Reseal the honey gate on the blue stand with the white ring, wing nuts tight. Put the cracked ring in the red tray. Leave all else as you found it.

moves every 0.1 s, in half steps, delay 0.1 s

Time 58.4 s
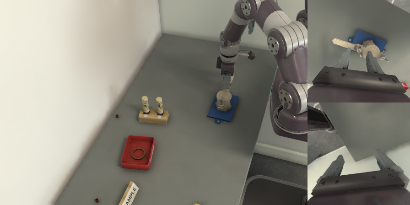C546 R595761594500600499420500560094e607639569 L551780541499600499485499401048e565663506

L502524498500452500488
L502514498500472500500
L502506498502490500460
L500500498502498500464
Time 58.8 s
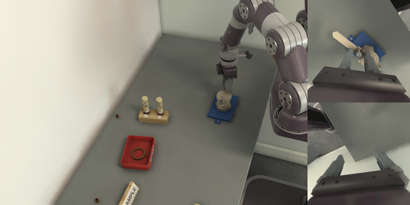C546 R595761594500600499420500560094e607639569 L551784541500600499515499401021e564667508

L500498500
hold
L500498500500508500500
L500498500500542500500
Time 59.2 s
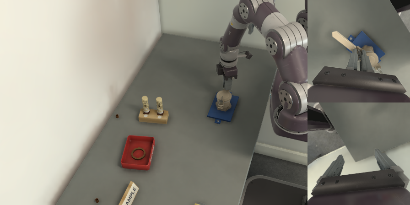C546 R595761594500600499420500560094e607639569 L552784541500600499514499401013e564667508

L500498500502578502500
L500498500502594502500
L500498500502598502500
L500498502500600500500
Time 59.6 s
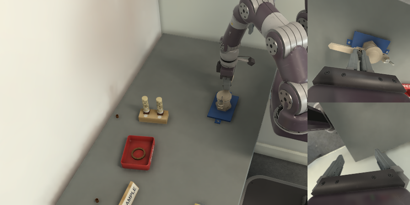C546 R595761594500600499420500560094e607639569 L552784540500600499461499408013e564667508

L500498502500602500500
L500498502502602500500
L500498502502602500500
L500498502502602500500
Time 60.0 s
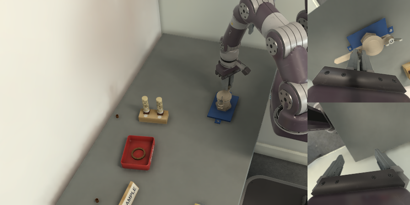C546 R595761594500600499420500560094e607639569 L551784540500600499411499455013e564667508

L500498502502604500500
L500500502502606500500
L500500502502606500500
L502500502502606500500
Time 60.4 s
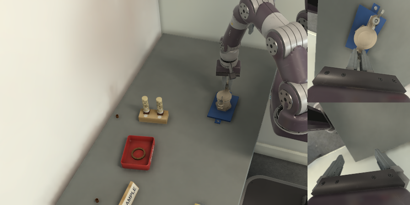C546 R595761594500600499420500560094e607639569 L551785540500600499403500525013e564667508

L502500502502600500500
L502500502502566500500
L502500502502532500500
hold
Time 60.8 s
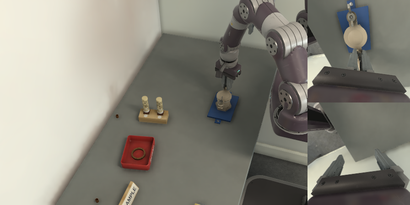C546 R595761594500600499420500560094e607639569 L551785540500600500427500568013e564667508

hold
L502500502500508500500
L502500502500502500535
hold
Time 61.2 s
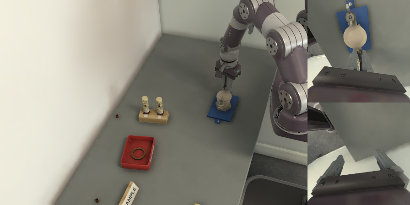C546 R595761594500600499420500560094e607639569 L551785540500600500427500569013e564667508

hold
hold
L502492496502502500540
L502470496502500500540
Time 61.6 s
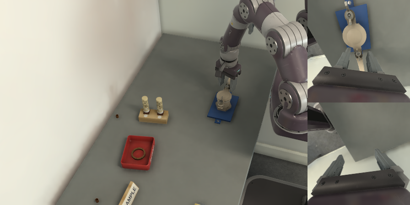C546 R595761594500600499420501560094e607639569 L551785541500600500428500570063e564667508

L502444494500500500515
L507420482
L516410463
L524418440
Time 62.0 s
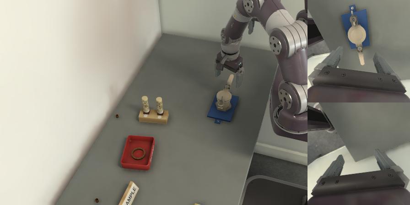C546 R595761594500600499420501560094e607639569 L552771539499600501428499570094e566658503

L531436422
L529456426
L522470444
L512484471
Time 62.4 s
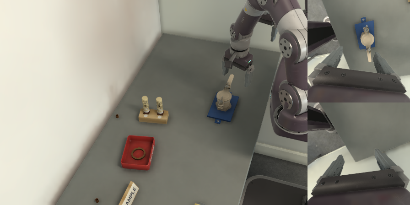C546 R595761594500600499420500560094e607639569 L558759525499600501428499570094e572644489

hold
hold
hold
hold
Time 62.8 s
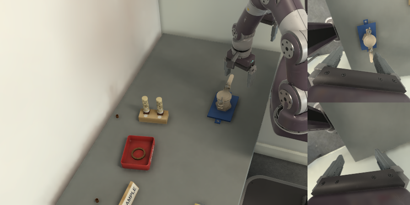C546 R595761594500600499420500560094e607639569 L559758523500600500428499570094e573642487

hold
L500498494
hold
L500500496
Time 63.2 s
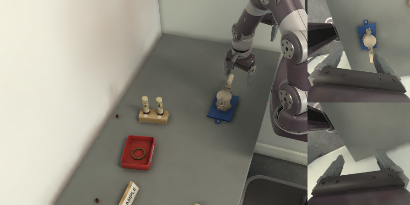C546 R595761594500600499420500560094e607639569 L559758522500600500428499570094e573642487

hold
hold
hold
hold
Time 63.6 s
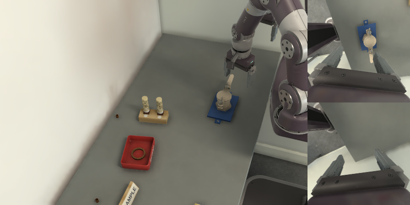C546 R595761594500600499420500560094e607639569 L559758522500600500428500570094e573642487

hold
hold
hold
hold
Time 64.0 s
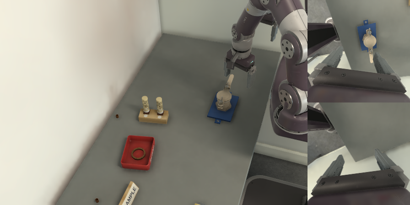C546 R595761594500600499420500560094e607639569 L559758522500600500428500570094e573642487

done
